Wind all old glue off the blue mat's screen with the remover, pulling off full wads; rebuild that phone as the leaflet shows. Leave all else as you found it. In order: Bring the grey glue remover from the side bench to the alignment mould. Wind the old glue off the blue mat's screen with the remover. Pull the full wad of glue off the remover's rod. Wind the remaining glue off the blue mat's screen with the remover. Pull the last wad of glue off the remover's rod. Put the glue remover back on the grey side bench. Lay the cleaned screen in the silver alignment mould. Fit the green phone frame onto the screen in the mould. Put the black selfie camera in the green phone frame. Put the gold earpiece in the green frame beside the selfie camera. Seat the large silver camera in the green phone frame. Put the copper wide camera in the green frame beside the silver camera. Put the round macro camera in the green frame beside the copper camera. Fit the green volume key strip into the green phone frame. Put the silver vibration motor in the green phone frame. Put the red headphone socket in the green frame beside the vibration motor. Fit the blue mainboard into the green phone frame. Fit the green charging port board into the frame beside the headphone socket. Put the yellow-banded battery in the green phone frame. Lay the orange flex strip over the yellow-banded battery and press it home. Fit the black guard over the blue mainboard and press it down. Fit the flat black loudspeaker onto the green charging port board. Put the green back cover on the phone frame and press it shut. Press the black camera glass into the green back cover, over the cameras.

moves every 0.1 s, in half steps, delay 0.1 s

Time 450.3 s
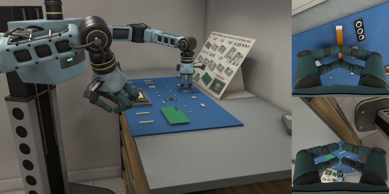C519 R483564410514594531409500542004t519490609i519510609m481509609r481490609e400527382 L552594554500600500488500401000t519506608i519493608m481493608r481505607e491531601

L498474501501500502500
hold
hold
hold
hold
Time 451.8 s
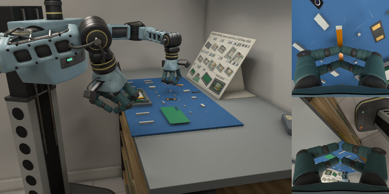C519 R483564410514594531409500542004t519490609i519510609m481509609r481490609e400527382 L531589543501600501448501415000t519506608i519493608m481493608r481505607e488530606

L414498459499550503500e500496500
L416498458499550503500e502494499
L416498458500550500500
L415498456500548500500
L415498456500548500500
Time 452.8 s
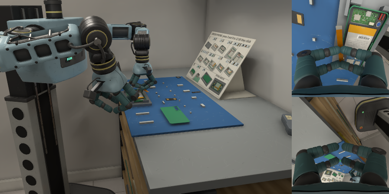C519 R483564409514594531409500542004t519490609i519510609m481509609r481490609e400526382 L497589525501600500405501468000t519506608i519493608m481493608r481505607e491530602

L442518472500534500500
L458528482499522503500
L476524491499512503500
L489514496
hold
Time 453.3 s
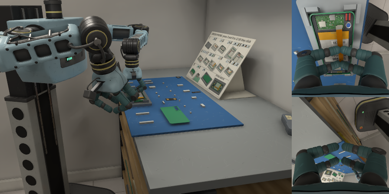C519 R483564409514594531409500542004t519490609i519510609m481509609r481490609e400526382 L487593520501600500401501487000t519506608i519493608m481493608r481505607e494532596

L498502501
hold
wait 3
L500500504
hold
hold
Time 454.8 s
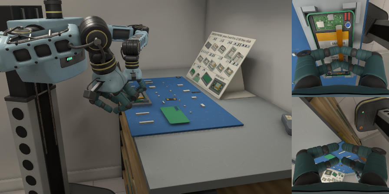C519 R483564409514594531409500542004t519490609i519510609m481509609r481490609e400526382 L487594520500600500401500488000t519506608i519493608m481493608r481505607e493533596

Li500505497m500505497
Lt500498499i500503498m500503498r500498499
Lt500502500i500499500m500499500r500502501
Lt500504501i500496501m500496501r500505502
Lt500504501
Lt500504501i500496501r500504502
Lt500502500i500498500r500504501
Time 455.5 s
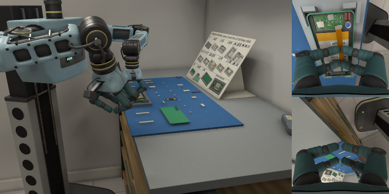C519 R483564409514594531409500542004t519490609i519510609m481509609r481490609e400526382 L487594520500600500401500488003t519510609i519491609m481491609r481508608e493533596

Lt500501500r500504502
Lt500499500
L498496501r500503502
L498490501i500501500
L498484501r500503502
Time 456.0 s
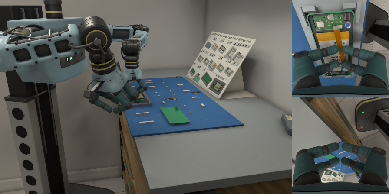C519 R483564409514594531409500542004t519490609i519510609m481509609r481490609e400526382 L487594520500600500401500488006t519511609i519489609m481490609r481510608e493533596

L499480503r500500501
L499484503r500499500
Lr500498499
hold
hold
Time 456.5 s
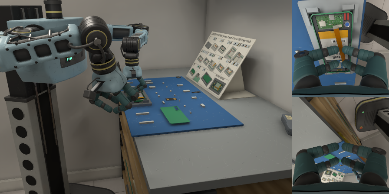C519 R483564409514594531409500542004t519490609i519510609m481509609r481490609e400526382 L487591520500600500401500488005t519511609i519490609m481490609r481512610e493531596

hold
L496500502499492498500t500501500i500499500m500499500r500501500
L496500500499484498500e502496499
L496502500500474500500
L496504500500468500500
L496506500500470500500
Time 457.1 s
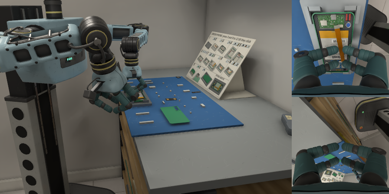C519 R483564409514594531409500542004t519490609i519510609m481509609r481490609e400526382 L487591520501600500402501481006t519511609i519489609m481489609r481512609e494531596

L494508501500476500500
L496512502500486500500
L496514502
hold
L498506501
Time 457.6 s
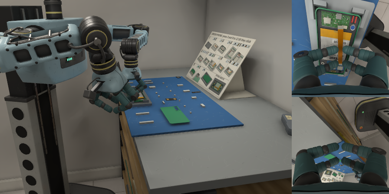C519 R483564409514594531409500542004t519490609i519510609m481509609r481490609e400527382 L486593520500600500406501466007t519512609i519489609m481489609r481512609e494532596

hold
hold
hold
Lt500495500i500505500m500505500r500495500
L499500503498498501500
Lt500495500i500505500m500505500r500495500
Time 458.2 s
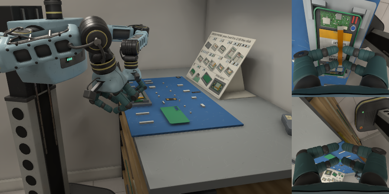C519 R483564409514594531409500542004t519490609i519510609m481509609r481490609e400527382 L486593520500600500406501466005t519510609i519490609m481490609r481511609e494533596

Lt500499500i500501500m500501500r500499500
Lt500498498i500503498m500503498r500497498
Lt500497497i500504496m500504496r500496496
hold
L499500503500502500500i500504497
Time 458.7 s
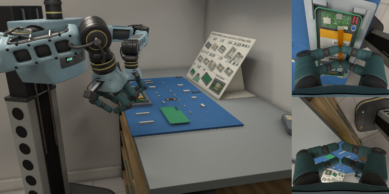C519 R483564409514594531409500542004t519490609i519510609m481509609r481490609e400527382 L486594520500600500406500465000t519508609i519492609m481492609r481508609e494533596

L499498503500510500500
L501498502500518500500
L501498502500524500500
L501498502499524498500
L501500502499518498500
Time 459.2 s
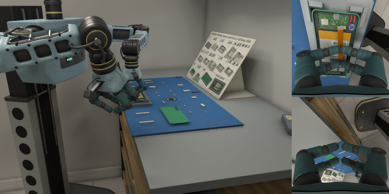C519 R483564409514594531409500542004t519490609i519510609m481509609r481490609e400527382 L487593520500600500403500474000t519507609i519492609m481492609r481508609e494533596

L499500503
L499500503
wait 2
L499500503500502500500
L499500503501504502500
hold
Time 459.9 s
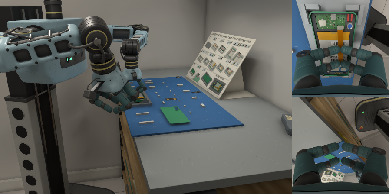C519 R483564409514594531409500542004t519490609i519510609m481509609r481490609e400527382 L487593520500600500402500481000t519507609i519492609m481492609r481508609e493532596

hold
hold
Lt500498498
Lt500499498i500502498m500502498r500498498
Lt500501499i500500499m500499499r500501499
Lt500503500i500498500m500497500r500502500
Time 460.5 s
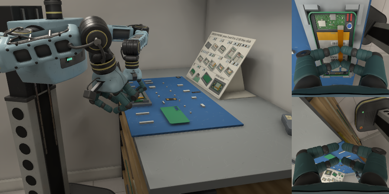C519 R483564409514594531409500542004t519490609i519510609m481509609r481490609e400527382 L487594520500600500402500482000t519508609i519492609m481492609r481508609e494532596

Li500497501m500497501r500503501
Lt500503501
Lt500501500
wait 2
L498494501
L498488501
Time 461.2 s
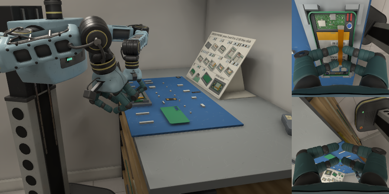C519 R483564409514594531409500542004t519490609i519510609m481509609r481490609e400527382 L487594520500600500402500482006t519511609i519489609m481489609r481511609e494532596

L498482501
L499480503
hold
L499492503
hold
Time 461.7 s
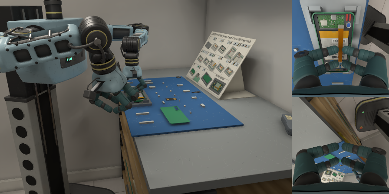C519 R483564409514594531409500542004t519490609i519510609m481509609r481490609e400527382 L487591520500600500402500482006t519511609i519489609m481489609r481511609e494531596

hold
hold
L497498504506500499500t500495500i500505500m500505500r500495500
L496498506512500501500
L496496511521498503500t500495500i500505500m500505500r500495500
L497496512527496505500t500499500i500502499m500502499r500498499
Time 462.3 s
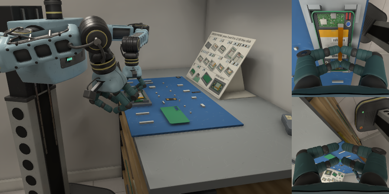C519 R483564409514594531409500542004t519490609i519510609m481509609r481490609e400527382 L487590521499600504402500482000t519507609i519493610m481493609r481507609e494531595

L497498512527496505500t500498499i500503498m500503498r500497498
L496502511521498503500
L497508508514500502500i500503498m500503498r500497498
L496514506510500502500
L497516504
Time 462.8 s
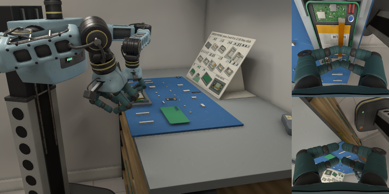C519 R483564409514594531409500542004t519490609i519510609m481509609r481490609e400527382 L486591523496598519402500480000t519506609i519493610m481494609r481506609e497530589

L499514503i500503498
L499512503
L499514503t500498498i500504497m500504497r500496497
L498516501t500496497i500507496m500507495r500493495
L498516501500500500500t500495497i500508495m500508494r500492494
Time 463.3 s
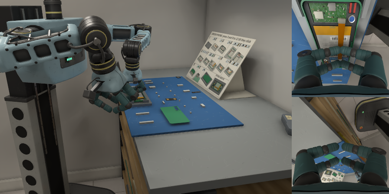C519 R483564409515594531409500542004t519490609i519510609m481509609r481490609e400526382 L486593523496598520402500480000t519506607i519494607m481494609r481506609e497531588

L499516503
L499516503i500507497
Lt500496499
hold
L499514503
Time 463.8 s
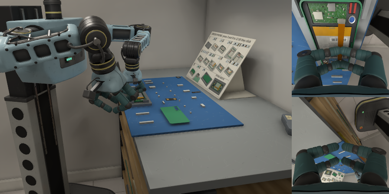C519 R483564409515594531409500542004t519490609i519510609m481509609r481490609e400527382 L486593523497598519402500480000t519505606i519495606m481495609r481506609e497532588

hold
L499508503
L499502503
L499498503e503492492
L499490503
L499476503
L497462504
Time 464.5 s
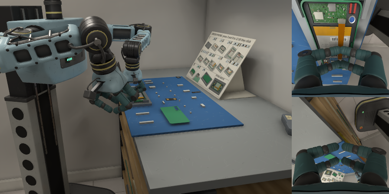C519 R483564409514594531409500542004t519490609i519510609m481509609r481490609e400527382 L486593523496598520402500480000t519505608i519494608m481495609r481506609e497531588

L497454504
L497456504
L499470503
hold
L498494501
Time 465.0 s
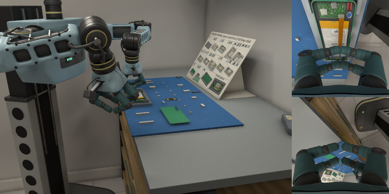C519 R483564409515594531409500542004t519490609i519510609m481509609r481490609e400526382 L486585523496598520402500480000t519505608i519494608m481495609r481506609e497527588

Lt500497498i500506496m500505496r500494496
Lt500500499i500501499m500501499r500499499
hold
L504500503500496500500t500501500i500499499m500499499r500501499
L510500502500490500500t500506501i500494500m500494500r500506500
L520502500500478500500t500511501i500488500m500489500r500511500
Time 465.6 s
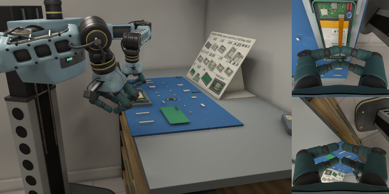C519 R483564409514594531409500542004t519490609i519510609m481509609r481490609e400526382 L486584523496598520402500479000t519507608i519493609m481493609r481507609e497527588

L529502500500468500500t500512500i500488500m500488500r500512500
L535504499500460500500t500507500i500492500
L539502499501456502500m500496500r500504500
L542504500501452502500
L544502499501452502500
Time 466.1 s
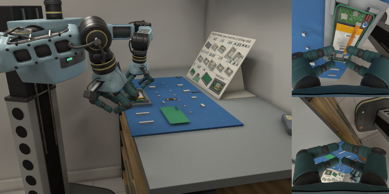C519 R483564409514594531409500542004t519490609i519510609m481509609r481490609e400526382 L493585522490598519410499456022t519519609i519481609m481481609r481519609e497528588

L544504499500450500500i500501500r500499500
L541504498500452500500
L541504498500452500500
L542502500500452500500
L544502499500452500500
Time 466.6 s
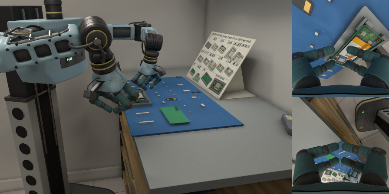C519 R483564409514594531409500542004t519490609i519510609m481509609r481490609e400526382 L502586522483597515430499428021t519519609i519482609m481481609r481518609e497529589

L544502499500452500500
L544502499501452502500
L542502500503450501500
L542504500502450499500
L541504498502450499500e501496497
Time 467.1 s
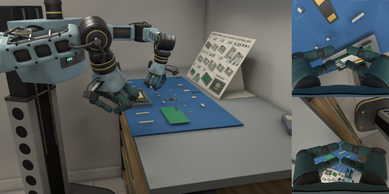C519 R483564409514594531409500542004t519490609i519510609m481509609r481490609e400526382 L511586521477597509459499409021t519519609i519482609m481481609r481518609e497530588

L542504500500452500500
L544502499500452500500
L542504500500454500500
L539506499500454500500
L533510500500460500500
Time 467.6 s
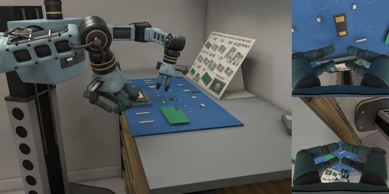C519 R483564409514594531409500542004t519490609i519510609m481509609r481490609e400527382 L520587520475597501492499400021t519519609i519482609m481481609r481518609e497529587

L526516499500470500500
L518516500500480500500
hold
hold
hold
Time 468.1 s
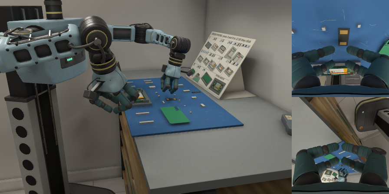C519 R483564409514594531409500542004t519490609i519510609m481509609r481490609e400527382 L524590520474597497510500401021t519519609i519482609m481481609r481518609e498531586

hold
L498512496
L500524491
L500532491
L501532493
L499528498
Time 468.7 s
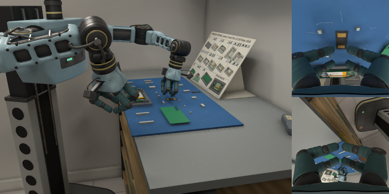C519 R483564409514594531409500542004t519490609i519510609m481509609r481490609e400527382 L525594518474597497510500401021t519519609i519482609m481481609r481518609e498532585

L497522499
L498514501
hold
hold
hold
